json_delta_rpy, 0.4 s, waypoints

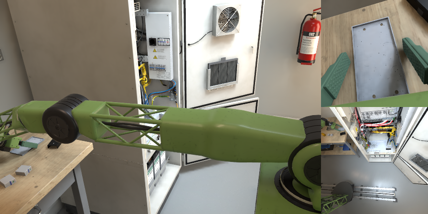R 1192 -140 915, 0 -77 -64, -100 0 0, 92. Base. Camera 188 634 1603, 35 -83 -44, -93 -37 -5

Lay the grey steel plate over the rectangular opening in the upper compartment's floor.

{"arm": {"position": {"x": 0.0, "y": 0.0, "z": -0.1}, "rotation": {"roll": 0.3, "pitch": 0.0, "yaw": 0.0}, "grip": 0.56}}
